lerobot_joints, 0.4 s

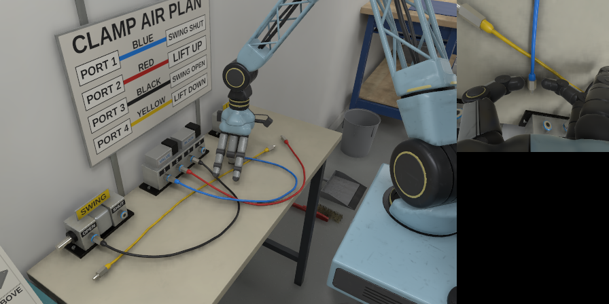R joints 43 36 34 120 -27 34 -97, 593 -115 7, -2 9 -100, -30 95 9, 30, tips 0 -27 158, 30 123 158, 0 26 160, -30 123 158. Torso joints 473. Camera 90 716 726, 44 -68 -58, -84 -54 0
{"j1.pos": 42.6, "j2.pos": 36.4, "j3.pos": 34.4, "j4.pos": 120.0, "j5.pos": -27.5, "j6.pos": 34.1, "j7.pos": -97.1, "grip.pos": 19, "thumb_x.pos": 0.0, "thumb_y.pos": -27.2, "thumb_z.pos": 157.7, "index_x.pos": 30.3, "index_y.pos": 123.4, "index_z.pos": 158.2, "middle_x.pos": 0.0, "middle_y.pos": 25.6, "middle_z.pos": 159.9, "ring_x.pos": -30.3, "ring_y.pos": 123.1, "ring_z.pos": 158.4, "t1.pos": 473.5}

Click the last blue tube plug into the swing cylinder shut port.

{"j1.pos": 42.1, "j2.pos": 36.4, "j3.pos": 34.0, "j4.pos": 119.9, "j5.pos": -27.8, "j6.pos": 34.0, "j7.pos": -96.7, "grip.pos": 11, "thumb_x.pos": 0.0, "thumb_y.pos": -20.9, "thumb_z.pos": 157.6, "index_x.pos": 30.3, "index_y.pos": 124.8, "index_z.pos": 156.9, "middle_x.pos": 0.0, "middle_y.pos": 17.1, "middle_z.pos": 159.9, "ring_x.pos": -30.3, "ring_y.pos": 125.0, "ring_z.pos": 156.5, "t1.pos": 473.4}
